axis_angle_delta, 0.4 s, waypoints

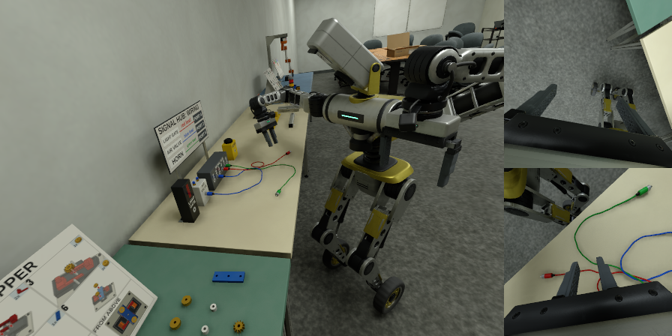R 250 -340 135, -9 33 -94, 96 27 0, 32. L 374 370 306, 0 0 -100, 0 -100 0, 110. Base. Camera 871 602 599, -40 -79 -46, -84 52 -14

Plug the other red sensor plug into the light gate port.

right position: -5.8 -3.0 -2.5; rotation: -0.01 0.00 1.00 39.4
left position: 0.0 0.0 0.0
base: 0.0 0.0 0.0
